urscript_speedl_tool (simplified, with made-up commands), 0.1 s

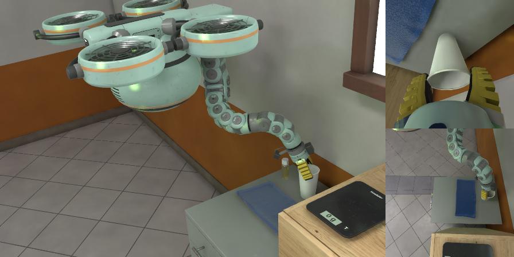R 347 947 1382, 42 90 -10, 23 0 97, 65. Camera 1067, -5 46 89, 99 11 0

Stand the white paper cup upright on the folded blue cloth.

speedl(in_tool([-0.022, -0.012, -0.090, 0.00, 0.00, 0.00]), a=5)
rq_move(78)
